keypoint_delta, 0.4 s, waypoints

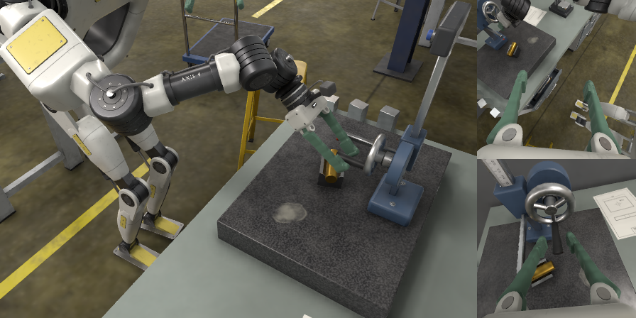R 237 622 676, 64 64 -41, -54 0 -84, 43. L -65 437 1068, 1 73 -68, -99 11 11, 124. Camera 1694, 0 68 73, 100 0 0

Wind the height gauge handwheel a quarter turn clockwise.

R500501499478499465525499536
